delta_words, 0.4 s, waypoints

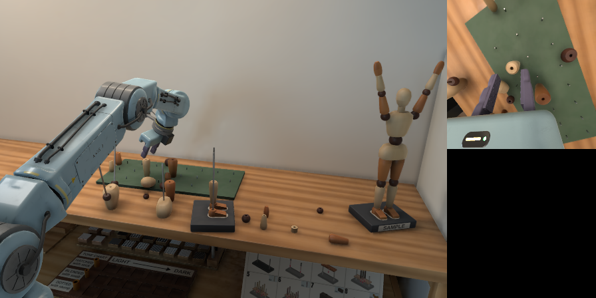R -229 435 1169, -41 88 22, 48 0 88, 37. Camera 541, 1 34 94, 100 -2 0

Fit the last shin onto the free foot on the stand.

R left 16 down 42
